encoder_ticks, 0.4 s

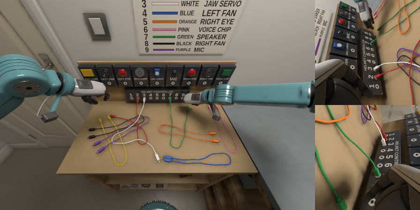R joints 107 45 -121 100 47 -21 3, 616 -180 57, 56 -17 -81, 29 96 0, 11, tips 15 29 124, 15 66 126, 6 43 74. L joints 65 61 -41 129 64 -75 -9, 502 233 186, 38 22 -90, -52 85 -1, 11, tips 16 -29 124, 15 -66 126, 6 -43 74. Torso joints 239. Base. Head 0 46. Camera 177 0 494, 70 0 -72, 0 -100 0
3270,2556,673,3184,2586,1812,2084,11,15,29,124,15,66,126,6,43,74,2786,2737,1583,3513,2782,1200,1946,11,16,-29,124,15,-66,126,6,-43,74,239,0,0,2048,2048,2570

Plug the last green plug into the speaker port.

3270,2555,673,3185,2586,1811,2084,11,15,28,124,15,66,126,6,44,74,2770,2813,1623,3524,2834,1210,1950,10,16,-28,124,15,-66,126,6,-43,74,239,0,0,2048,2049,2570
